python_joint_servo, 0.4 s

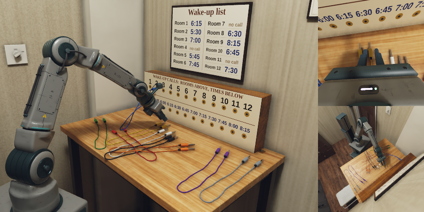R joints -9 22 -28 106 18 15 -7, 652 -160 58, 60 -24 -76, -36 -93 0, 22. Torso joints 305. Camera -378 -719 497, 83 47 -31, 49 -87 2
arm.servo_j([-0.164, 0.376, -0.488, 1.850, 0.306, 0.260, -0.126])
arm.gripper.move(0.022)
torso.move(0.305)

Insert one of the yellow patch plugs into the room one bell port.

arm.servo_j([-0.114, 0.402, -0.429, 1.858, 0.331, 0.219, -0.162])
arm.gripper.move(0.027)
